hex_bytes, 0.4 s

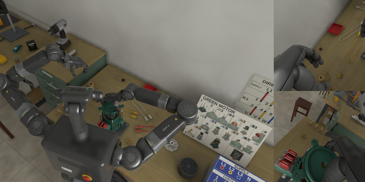R -105 996 728, -11 99 -13, -85 -3 53, 96, tips -1 -7 121, 26 138 103, 5 109 126, -13 108 121, -37 120 88. L -296 874 895, 0 100 1, -81 0 -58, 42, tips 15 -18 124, 24 -75 125, 6 -76 126, -10 -40 66, -21 -39 59. Base. Camera 1225, 4 75 66, 100 -5 0

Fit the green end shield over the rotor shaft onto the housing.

7F77FF8448008008000008008008008008008008008008008008008008008008008008008008008008008F0800800800800800800800800800800800800800800800800800800
